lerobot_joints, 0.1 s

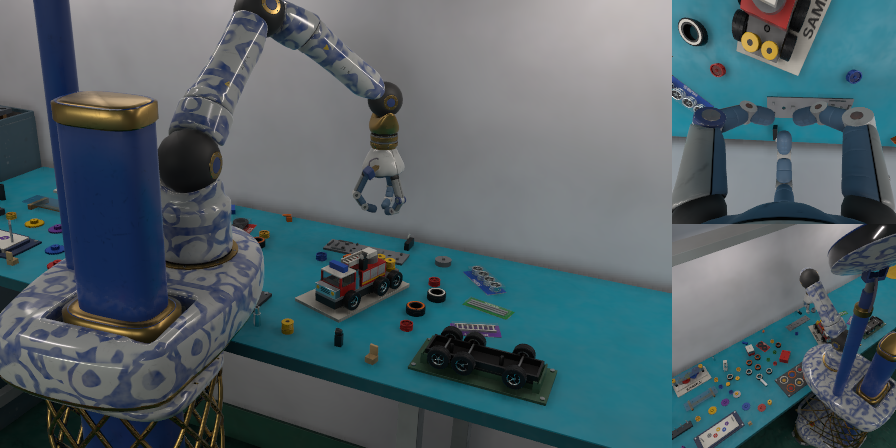R joints -1 44 -41 99 33 50 -110, 476 -239 137, -2 -3 -100, 56 83 -4, 23, tips 0 -20 133, 17 10 132, -17 10 132. Torso joints 588. Base. Camera -1038 -637 757, 88 29 -39, 33 -94 2
{"j1.pos": -0.7, "j2.pos": 43.9, "j3.pos": -40.9, "j4.pos": 99.4, "j5.pos": 33.2, "j6.pos": 50.0, "j7.pos": -110.2, "grip.pos": 16, "thumb_x.pos": 0.0, "thumb_y.pos": -20.1, "thumb_z.pos": 132.8, "index_x.pos": 16.6, "index_y.pos": 9.8, "index_z.pos": 132.2, "middle_x.pos": -16.7, "middle_y.pos": 10.0, "middle_z.pos": 132.1, "t1.pos": 587.8, "forward.pos": 0.0, "left.pos": 0.0, "turn_left.pos": 0.0}

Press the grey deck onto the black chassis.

{"j1.pos": 0.8, "j2.pos": 45.8, "j3.pos": -34.1, "j4.pos": 96.9, "j5.pos": 32.1, "j6.pos": 47.5, "j7.pos": -120.6, "grip.pos": 17, "thumb_x.pos": 0.0, "thumb_y.pos": -20.0, "thumb_z.pos": 132.9, "index_x.pos": 16.9, "index_y.pos": 10.0, "index_z.pos": 132.4, "middle_x.pos": -17.2, "middle_y.pos": 10.3, "middle_z.pos": 132.4, "t1.pos": 587.8, "forward.pos": -0.1, "left.pos": 0.1, "turn_left.pos": 0.0}
